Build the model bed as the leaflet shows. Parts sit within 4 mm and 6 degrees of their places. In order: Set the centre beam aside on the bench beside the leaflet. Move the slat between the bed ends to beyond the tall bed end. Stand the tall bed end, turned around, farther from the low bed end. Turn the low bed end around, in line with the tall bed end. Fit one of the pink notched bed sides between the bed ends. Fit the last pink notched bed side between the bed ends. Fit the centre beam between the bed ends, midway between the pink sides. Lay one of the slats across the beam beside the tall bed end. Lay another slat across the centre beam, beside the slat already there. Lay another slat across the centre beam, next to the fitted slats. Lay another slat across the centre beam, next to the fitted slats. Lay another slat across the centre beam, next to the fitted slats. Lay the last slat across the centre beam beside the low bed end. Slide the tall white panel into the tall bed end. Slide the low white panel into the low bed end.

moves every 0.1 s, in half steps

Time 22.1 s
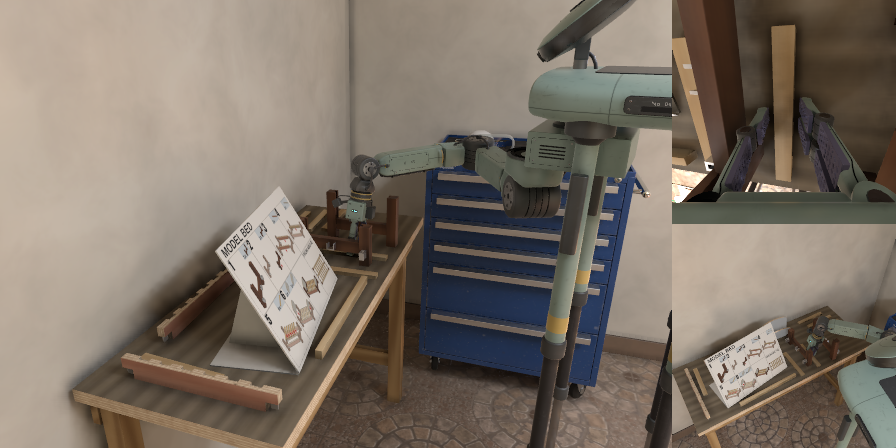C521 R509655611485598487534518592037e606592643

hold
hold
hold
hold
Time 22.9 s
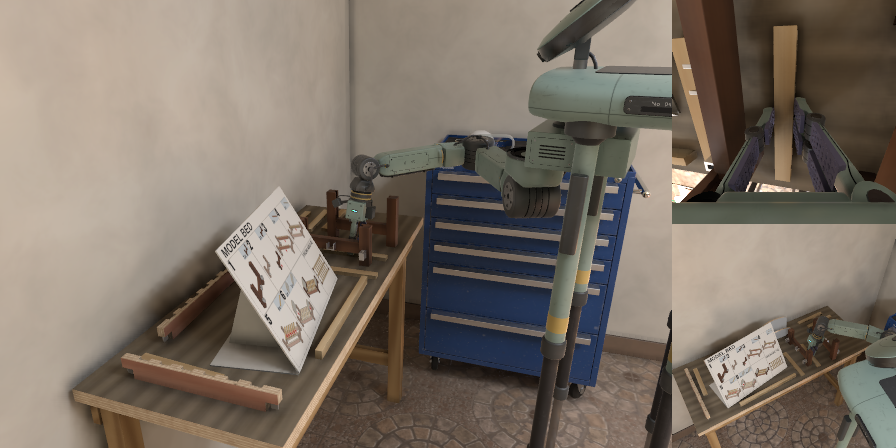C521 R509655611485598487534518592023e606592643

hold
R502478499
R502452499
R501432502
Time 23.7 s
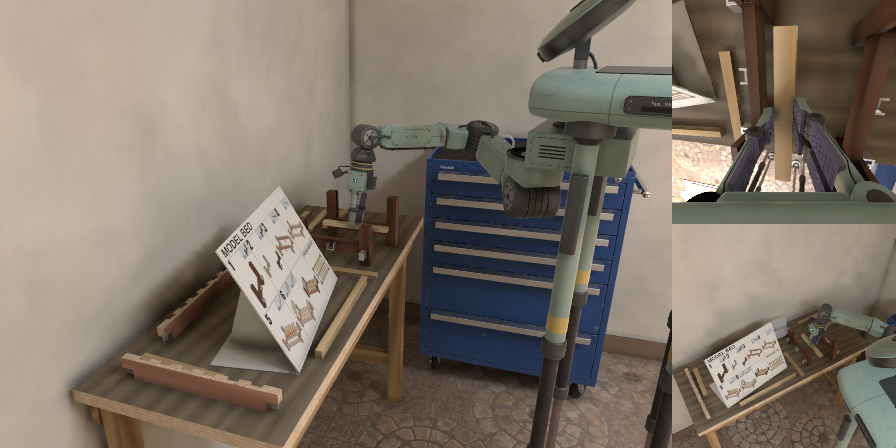C521 R510633612484598487534518592023e607581642

R506390519
R512392528
R513396536
R519406550
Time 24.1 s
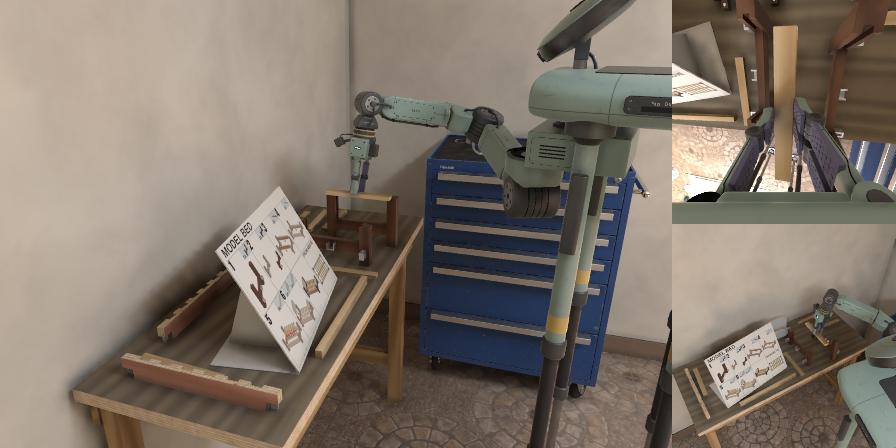C521 R512608619484598487534518592023e608571639

R523420564
R526448578500498500500
R530474587
R534504596
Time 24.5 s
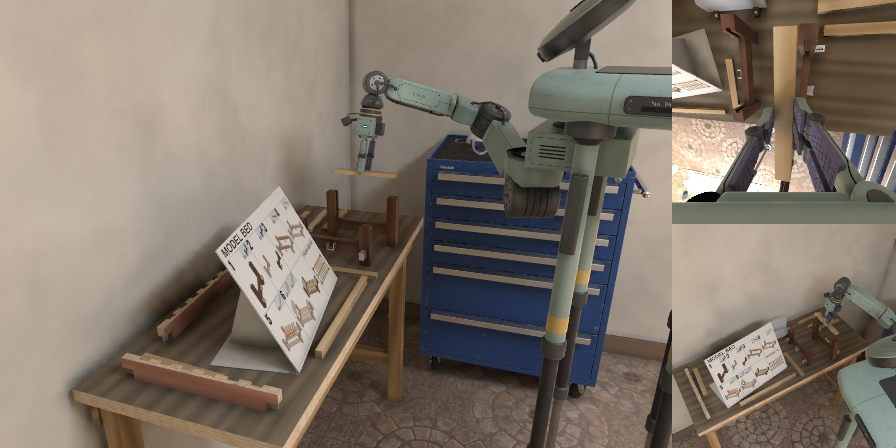C521 R518598635484598486533518593023e612567638

R535524598
R534542601502500499500
R533552593
R532562591
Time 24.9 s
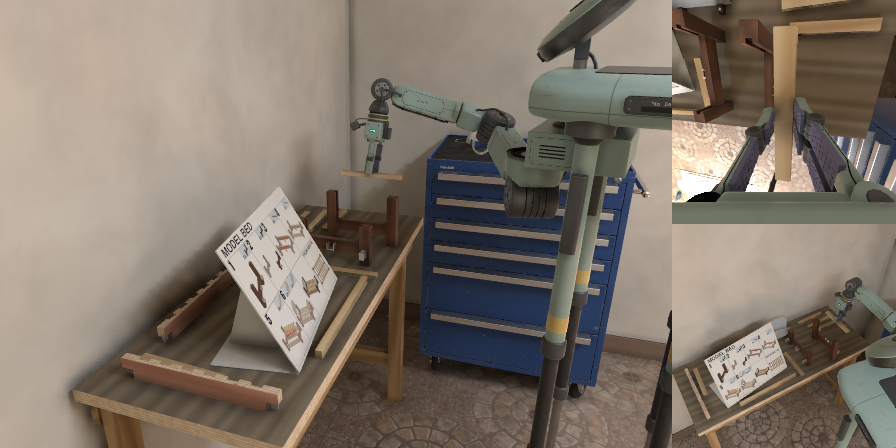C521 R525607656485598487533518593023e617573640

R530566587
R529570583
R528572582
R527574580
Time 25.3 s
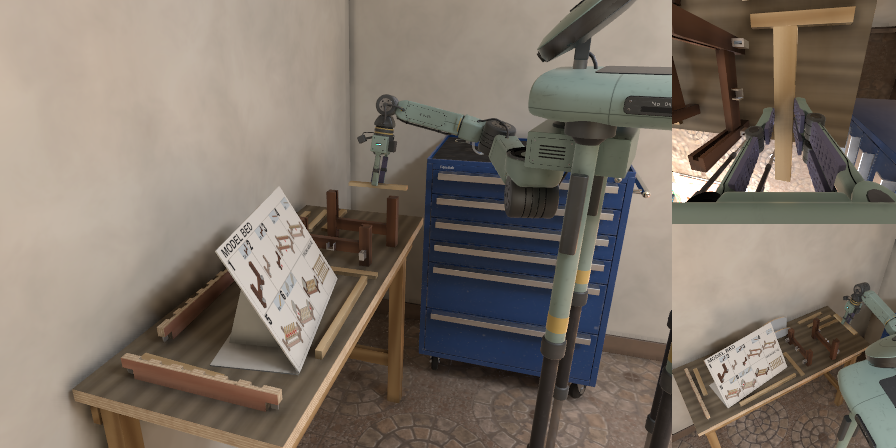C521 R530620671485598486533518593023e619581642

R527574580
R526574576
R523570570503498501500
R519556555
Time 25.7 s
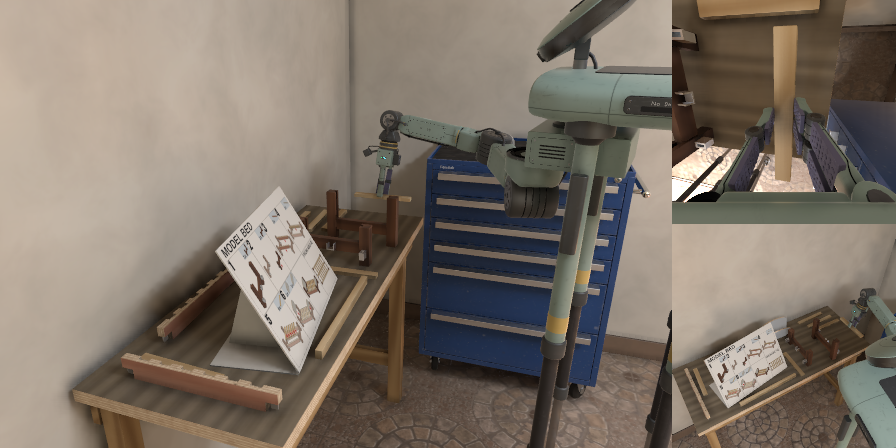C521 R537637689485598487532518593023e618589643

R515544539
R507530521
R504526514504502498500
R509532522
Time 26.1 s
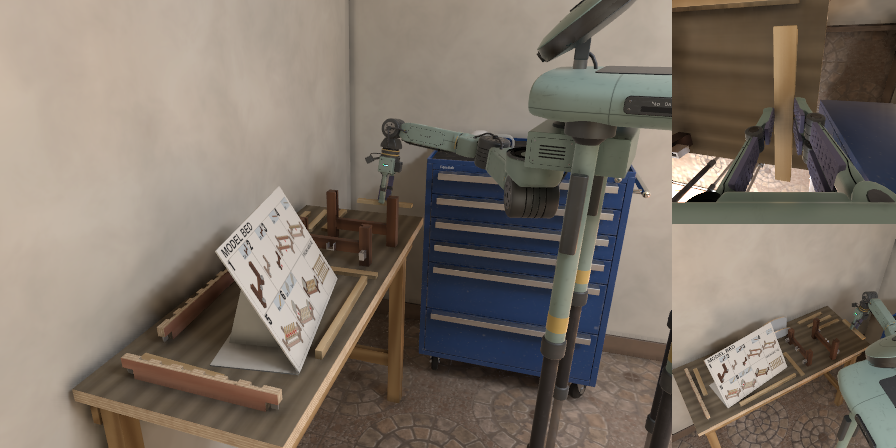C521 R538643693485598488533516593023e617592643

R514540533
R512540528501500502500
R505530513
R503514503
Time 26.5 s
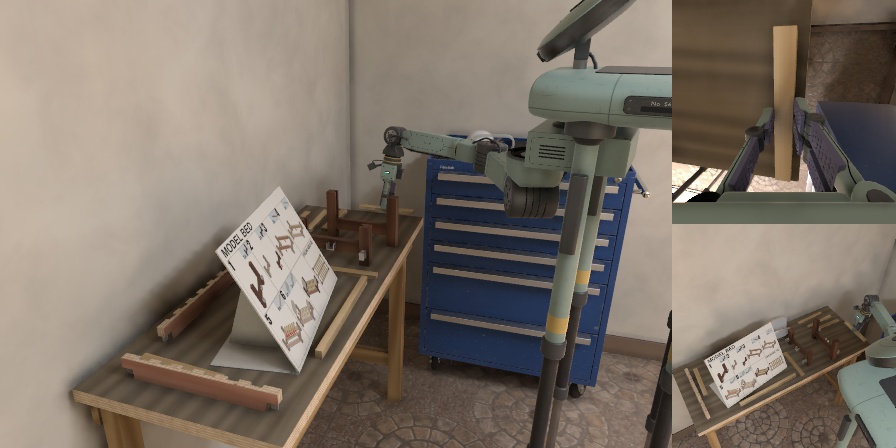C521 R540651698484598489533516593023e616596644

R501504502
hold
hold
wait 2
R499508498
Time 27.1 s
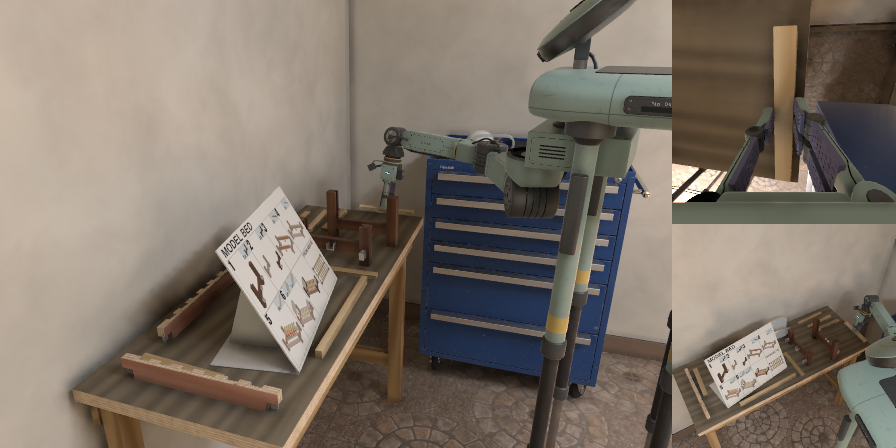C521 R540651698484598489533516593023e616596644

R497516499497500499500
R497520499
R497518499
R500512500
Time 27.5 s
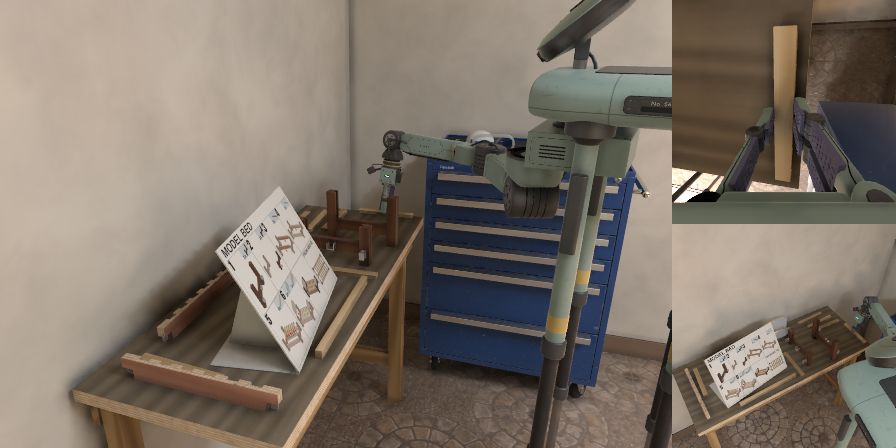C521 R540655698485598488533517593023e615598644

hold
hold
hold
R500500500500500500515
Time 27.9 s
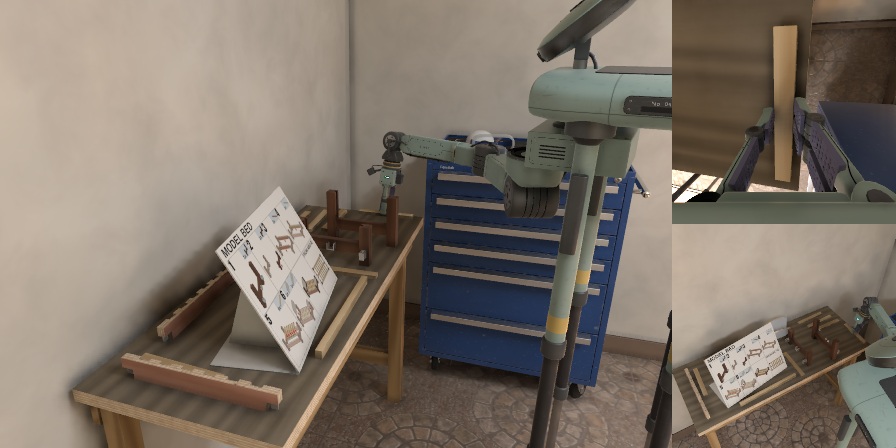C521 R540655698485598488533517593023e615598644

hold
hold
hold
hold
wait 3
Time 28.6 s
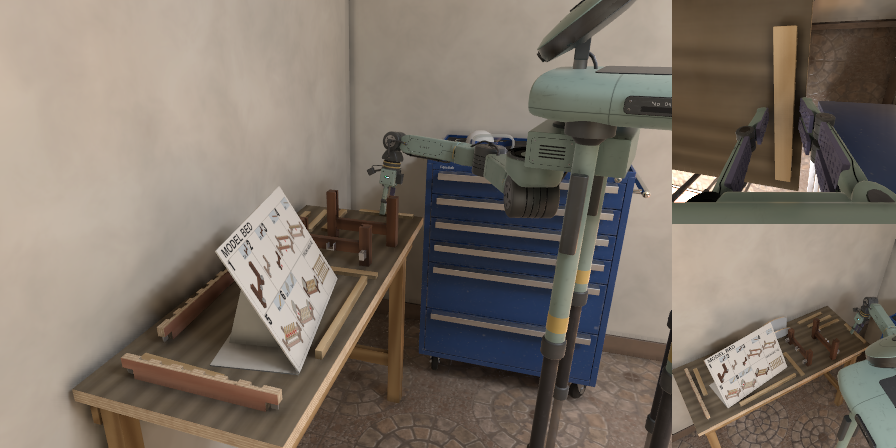C521 R540655698485598488533517593038e615598644

R500480500
R503460501500500500516
R499456498501494502500
R492468492502488506500
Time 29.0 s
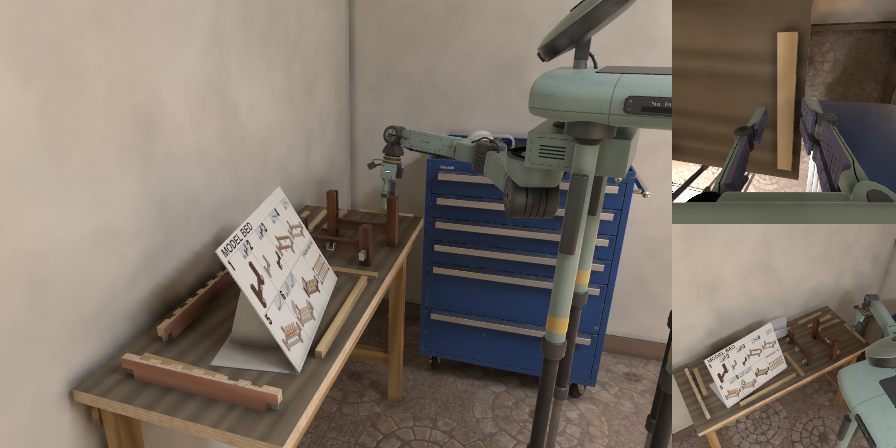C521 R540649698485598488532517593045e615595644

R482476484505478511500
R477478477504472516500
R474482474503468518500
R471486473503466518500
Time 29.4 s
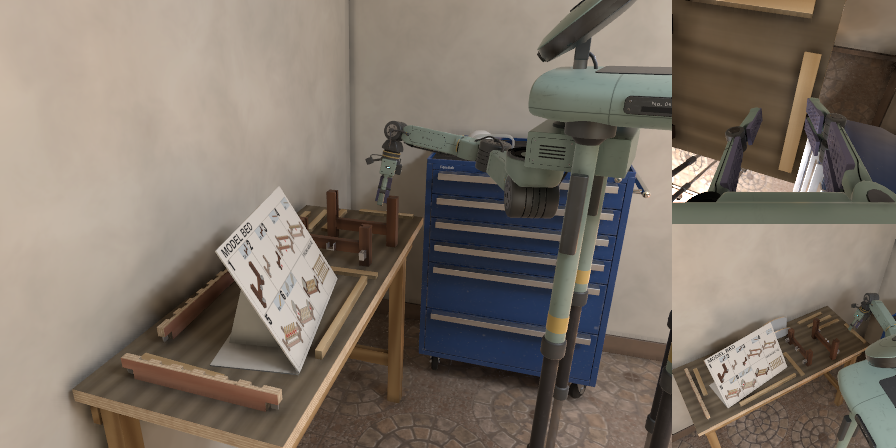C521 R537645694479597488515516598054e618595644

R471488473502466519500
R473486472502466519500
R473486472500466520500
R470486469500466520500
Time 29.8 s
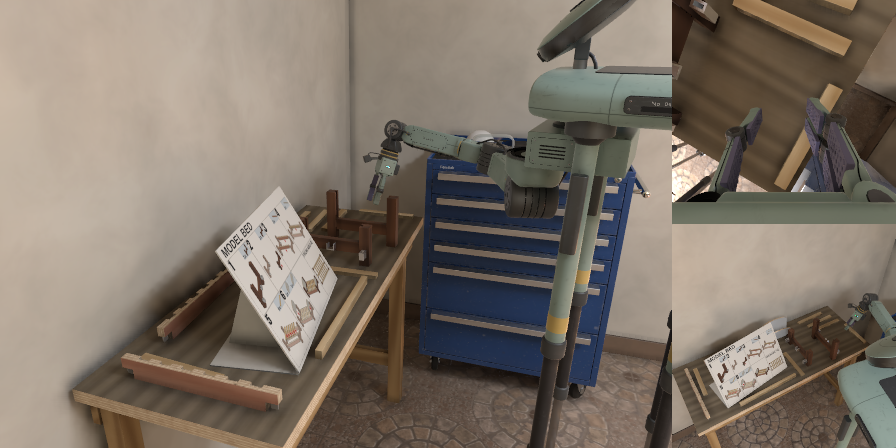C521 R530642688468593482485514598054e619598644

R468484470500466520500
R468482470497466519500
R467480468497464519500
R466478467497466519500
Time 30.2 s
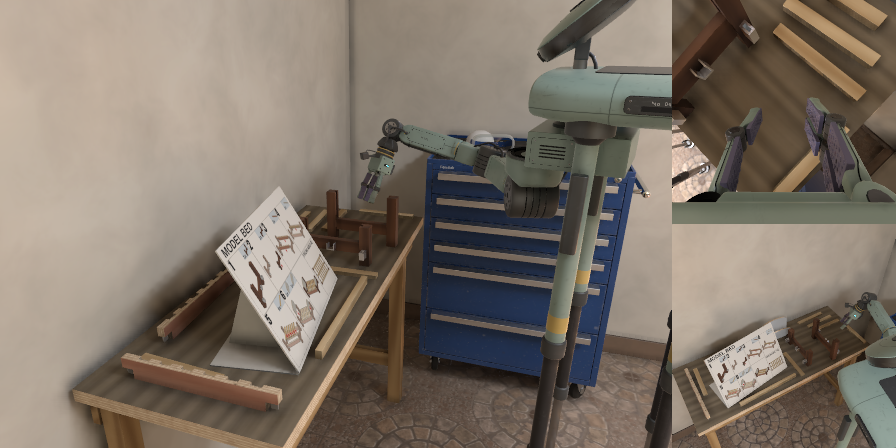C521 R524638682462589473463512592054e616600644

R464474467496466517500
R464472465494466518500
R459472461495466519500
R458472457495466519500
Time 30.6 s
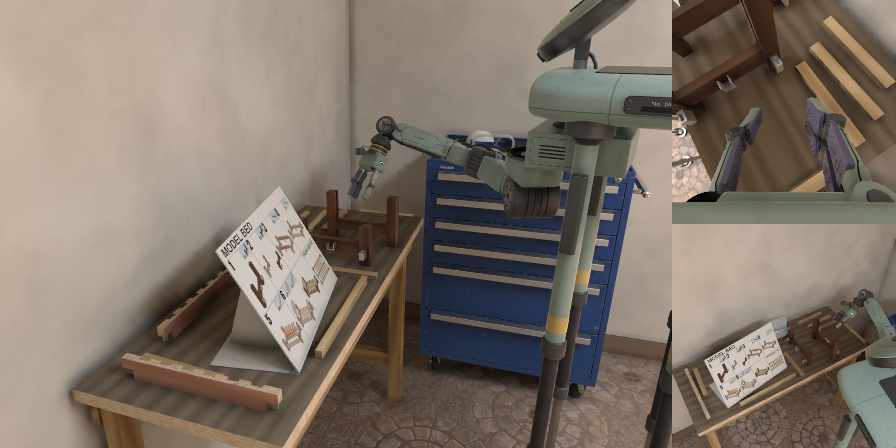C521 R515632674459582459438507578054e609601643

R459472459494466518500
R462472462494466518500
R462470466492466517500
R462468471488466514500
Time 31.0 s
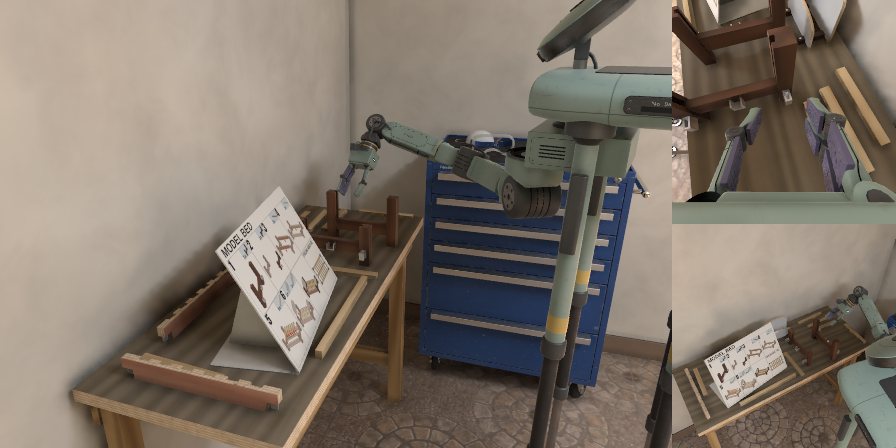C521 R507626666461574446420501560054e598600642

R462470471487466510500
R464474472488468507500
R471484473492476506500
R478496474495484504500
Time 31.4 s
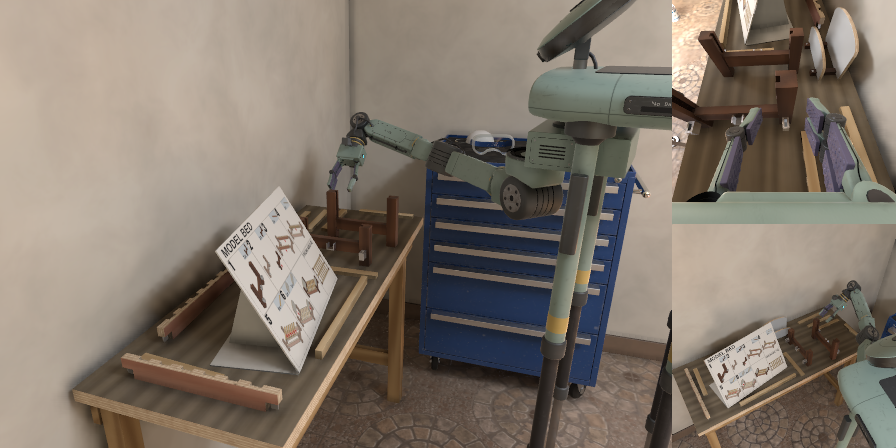C521 R500621660470567432408500540054e577594635

R490502487
R496500495
R500500500
hold
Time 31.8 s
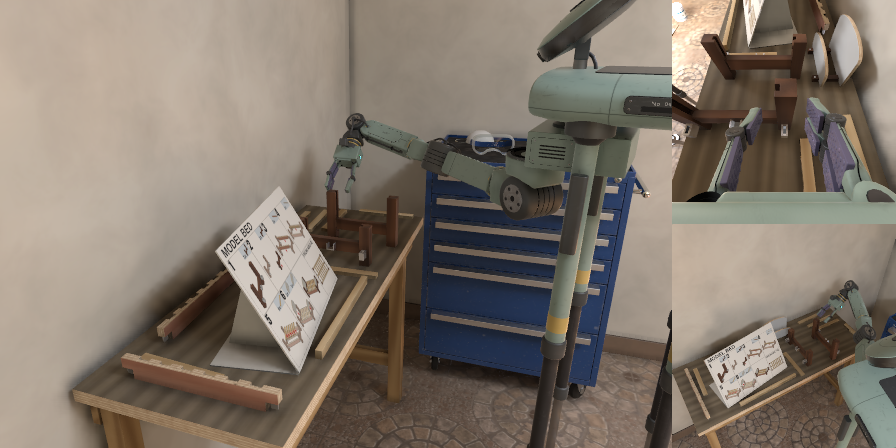C521 R499621658472566431407499537054e575593634

R500504500
R496512491498500501500
R490524481
R487530475
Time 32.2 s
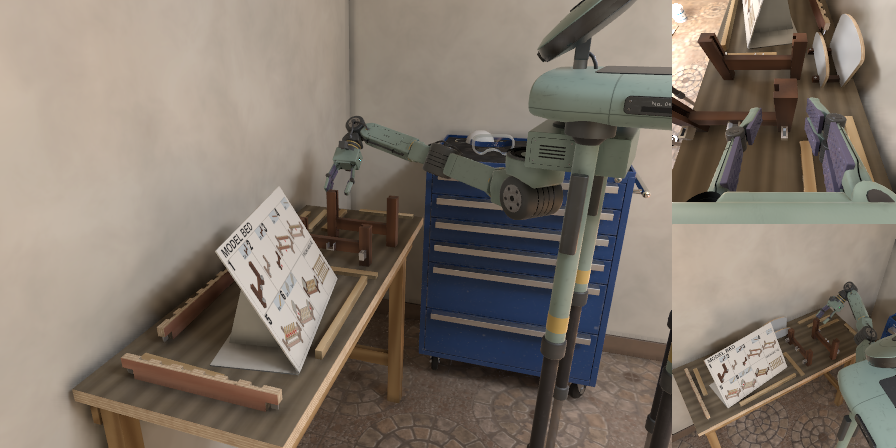C521 R498624656471565430407499537054e577596635

R486530471499500498500
R488530471
R488528471
R490524476
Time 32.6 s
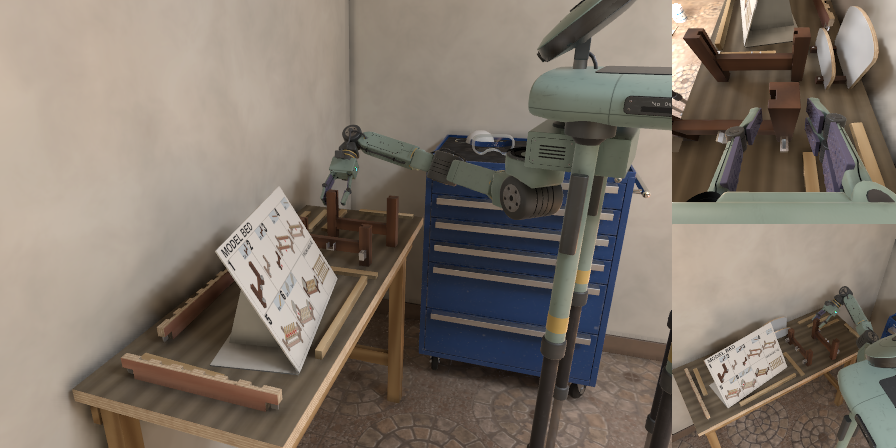C521 R495630650472566430407500537055e581602636

R491520480
R495512487
hold
hold
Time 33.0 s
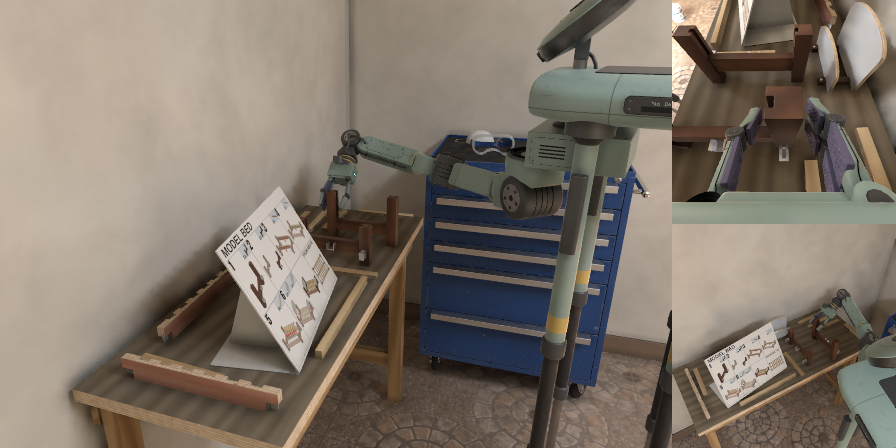C521 R494632647472566430407500537055e583605637

R500500500500500500460
R500500500500500500460
R500500500500500500460
R500500500500500500460
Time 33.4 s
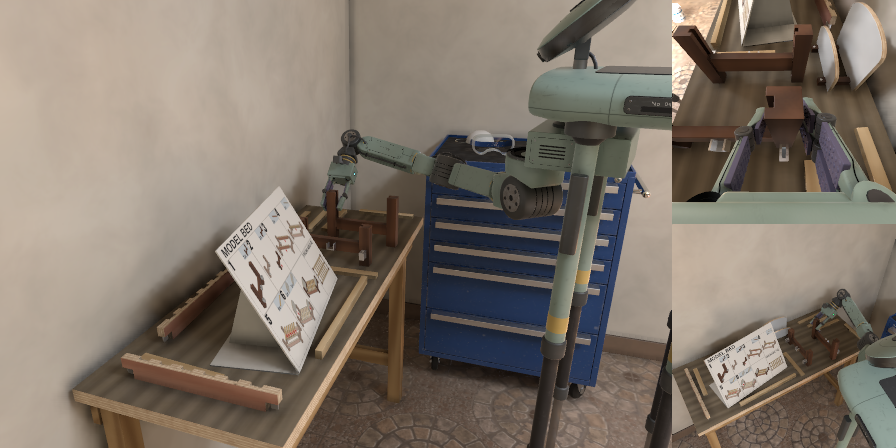C521 R494632647472566430407500537036e583605637

R500500500500500500460
hold
hold
hold
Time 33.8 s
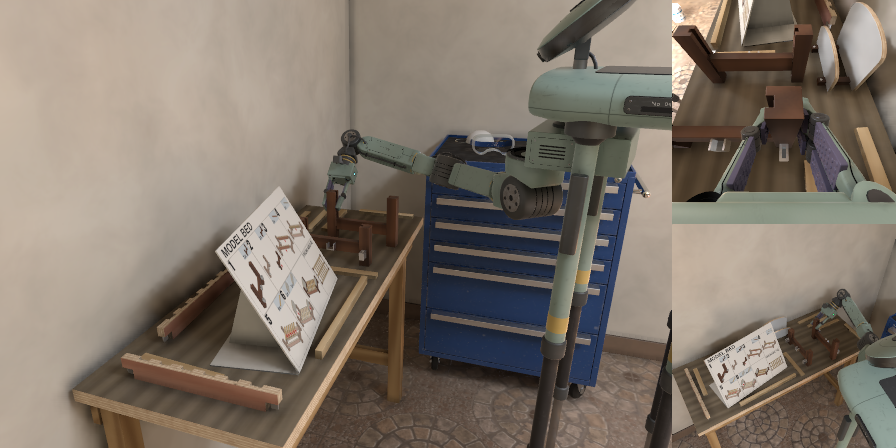C521 R494632647472566430407500537030e583605637

hold
hold
R503484501
R507468501500504500500
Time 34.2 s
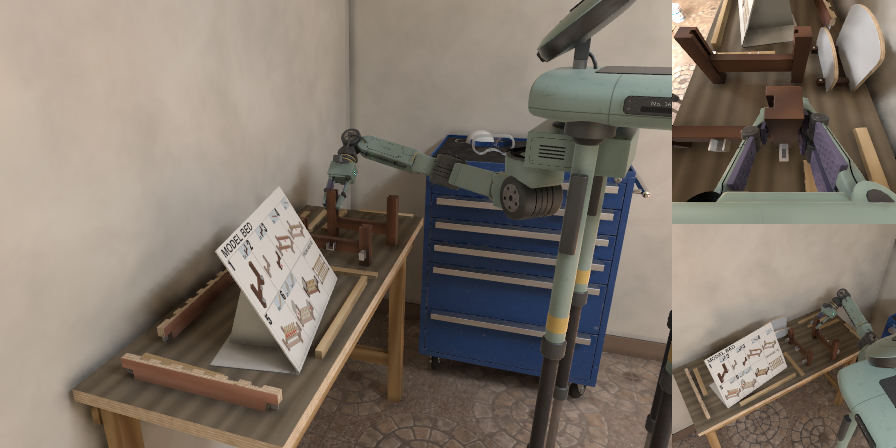C521 R494631647471566430407500538030e583605637

R517462504500514500500
R528468505497524499500
R540476507497530499500
R544480507497534499500
